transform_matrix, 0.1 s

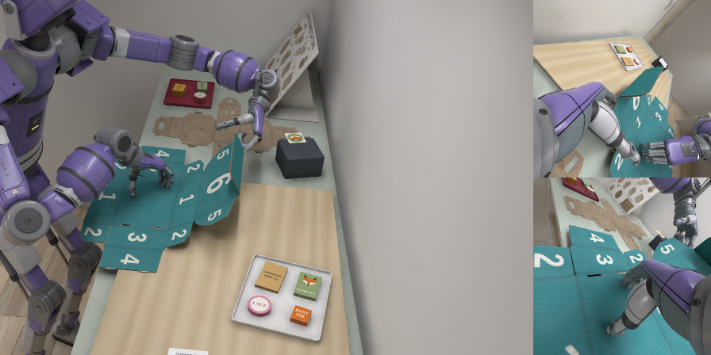R 349 61 34, 1 -1 -100, 44 90 0, 79, tips 15 -1 124, 21 94 125, 4 92 124, -12 95 122. L 517 219 151, -60 -71 -38, -79 45 41, 65, tips 15 8 124, 16 -101 125, 6 -43 75, -10 -40 67. Base. Camera 1029 -1081 1038, -23 78 -58, 93 36 10
right matrix: -0.897 0.442 0.008 0.349 0.442 0.897 -0.007 0.061 -0.011 -0.003 -1.000 0.034; gripper: 0.079; thumb: 0.015 -0.001 0.124; index: 0.021 0.094 0.125; middle: 0.004 0.092 0.124; ring: -0.012 0.095 0.122
left matrix: 0.122 -0.791 -0.599 0.517 -0.547 0.450 -0.706 0.219 0.828 0.414 -0.377 0.151; gripper: 0.065; thumb: 0.015 0.008 0.124; index: 0.016 -0.101 0.125; middle: 0.006 -0.043 0.075; ring: -0.010 -0.040 0.067
base: 0.000 0.000 0.000

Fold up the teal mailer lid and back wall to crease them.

right matrix: -0.897 0.441 -0.024 0.348 0.441 0.896 -0.047 0.059 0.001 -0.052 -0.999 0.022; gripper: 0.086; thumb: 0.014 0.000 0.124; index: 0.021 0.094 0.126; middle: 0.004 0.106 0.127
left matrix: -0.024 -0.735 -0.677 0.504 -0.554 0.574 -0.603 0.218 0.832 0.361 -0.421 0.160; thumb: 0.016 0.007 0.124; index: 0.016 -0.100 0.126
